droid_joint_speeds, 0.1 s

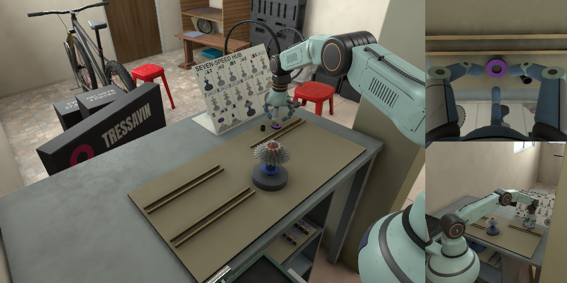R joints 22 69 46 2 61 -83, 631 -262 856, 1 0 -100, 51 86 0, 47, tips 0 -32 133, 27 16 133, -27 16 133. Torso joints 319. Base. Camera -4 570 1490, 65 -50 -58, -63 -77 -4

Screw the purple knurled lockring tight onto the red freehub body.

[0.00, 0.10, -0.08, 0.00, -0.01, -0.01, 0.67, 0.000, 0.000, 0.000, 0.000, 0.000, 0.000, 0.000, 0.000, 0.000, 0.000, 0.000, 0.000, 0.00]
